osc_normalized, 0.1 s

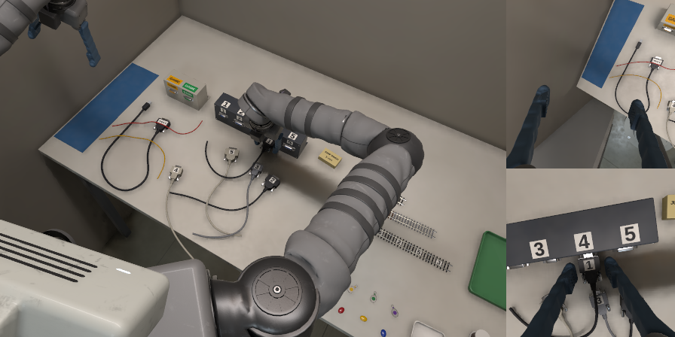R 561 -371 56, 19 -18 -97, -67 -74 1, 45. L 703 89 371, 25 28 -93, -41 -84 -36, 124. Camera -54 -178 977, 50 -12 -86, -20 -98 2

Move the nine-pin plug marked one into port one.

[0.000, 0.000, 0.000, 0.000, 0.000, 0.000, 0.93, 0.000, 0.000, 0.000, 0.000, 0.000, 0.000, -1.00]
